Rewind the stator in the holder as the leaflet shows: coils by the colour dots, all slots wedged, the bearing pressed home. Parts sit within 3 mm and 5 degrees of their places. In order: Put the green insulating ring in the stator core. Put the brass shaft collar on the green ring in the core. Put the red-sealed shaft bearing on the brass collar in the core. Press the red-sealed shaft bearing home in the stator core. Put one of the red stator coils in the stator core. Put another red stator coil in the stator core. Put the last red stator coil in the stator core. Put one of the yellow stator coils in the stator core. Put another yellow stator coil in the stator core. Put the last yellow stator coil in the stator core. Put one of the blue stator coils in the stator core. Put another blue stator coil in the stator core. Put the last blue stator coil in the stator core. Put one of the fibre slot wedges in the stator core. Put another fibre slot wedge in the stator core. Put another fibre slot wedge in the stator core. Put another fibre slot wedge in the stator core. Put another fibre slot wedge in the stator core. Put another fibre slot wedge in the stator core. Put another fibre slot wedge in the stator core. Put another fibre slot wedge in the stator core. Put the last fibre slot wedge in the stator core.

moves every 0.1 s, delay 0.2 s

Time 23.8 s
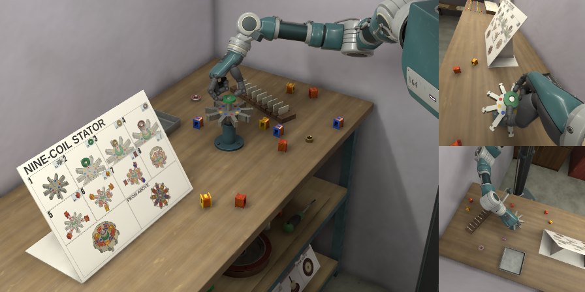C534 R498726650518592465407504462020t516522607i517571608m506544567r490542559l479540554e592689672

R501505499
R501505500
R502505499
R501504499
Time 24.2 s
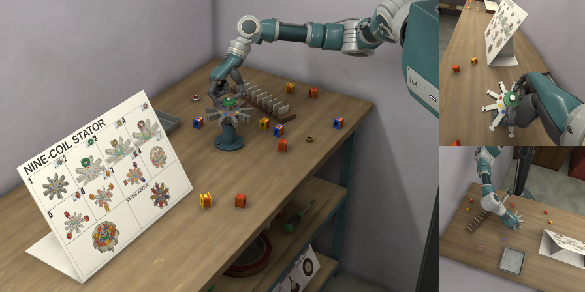C534 R498728650518592465407504462020t516522607i517571608m506544567r490542559l479540554e592689672

R501504499
R501505500
R501505500
R501505499
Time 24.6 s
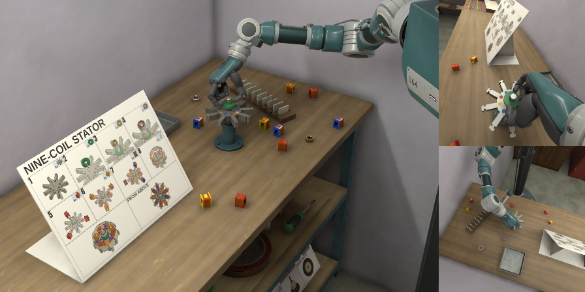C534 R498730650518592465407504462020t516522607i517571608m506544567r490542559l479540554e592690672

R501505499
R501505499
R501503499
hold
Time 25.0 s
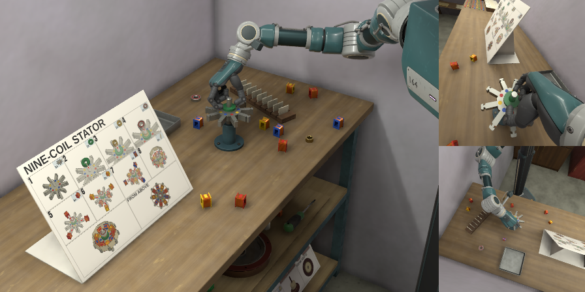C534 R498733650518592465408504462020t516522607i517571608m506544567r490542559l479540554e593691671

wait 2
R501498499t500501500i500498500
R501497499t499500500i500499500
Rt500499500i500501500
R501497499t500498500i500502500
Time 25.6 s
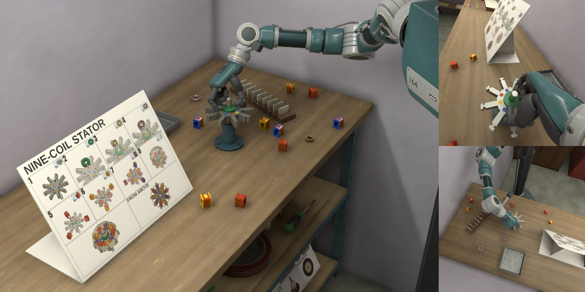C534 R498734650518592465407504462020t516522607i517571608m506544567r490542559l479540554e592691671

R501493499t500497500i500504500
R501487499t499495500i499507499m500500503r500500502l500500502
R501482499t500496500i499505499m500500505r500500503l500499504
R502480500m500500505r500501503l500499504
